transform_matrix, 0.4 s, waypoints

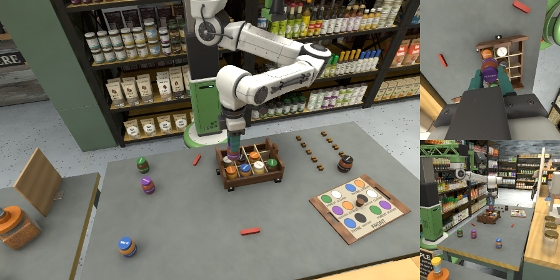R 679 -10 183, 0 0 -100, -100 1 0, 35. Base. Camera 1214 -148 689, -75 9 -66, 17 98 -7
matrix: -0.006 -1.000 0.004 0.679 -1.000 0.005 -0.003 -0.010 0.003 -0.004 -1.000 0.183; gripper: 0.035
base: 0.000 0.000 0.000

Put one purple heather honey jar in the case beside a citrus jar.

matrix: -0.006 -1.000 0.003 0.643 -1.000 0.006 -0.001 0.109 0.001 -0.003 -1.000 0.192; gripper: 0.000
